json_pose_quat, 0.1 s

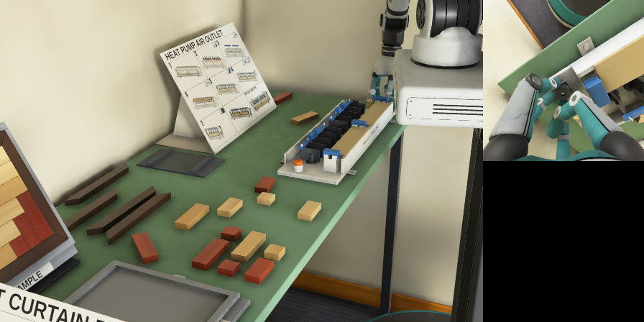R 164 -506 32, 3 10 -99, 98 -20 1, 29, tips 0 -23 147, -20 7 93, 14 18 147, -13 19 147, -22 -7 146. Base. Camera 221 1479 688, 18 -90 -40, -98 -19 -3
{"arm": {"position": [0.164, -0.506, 0.032], "rotation": [0.029, -0.775, -0.630, -0.042], "gripper": 0.029, "thumb": [0.000, -0.023, 0.147], "index": [-0.020, 0.007, 0.093], "middle": [0.014, 0.018, 0.147], "ring": [-0.013, 0.019, 0.147], "little": [-0.022, -0.007, 0.146]}, "base": [0.000, 0.000, 0.000]}

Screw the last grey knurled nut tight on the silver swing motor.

{"arm": {"position": [0.164, -0.506, 0.033], "rotation": [0.029, -0.776, -0.629, -0.042], "gripper": 0.008, "thumb": [0.000, -0.006, 0.143], "middle": [0.006, 0.008, 0.143], "ring": [-0.006, 0.009, 0.143], "little": [-0.010, -0.004, 0.143]}}
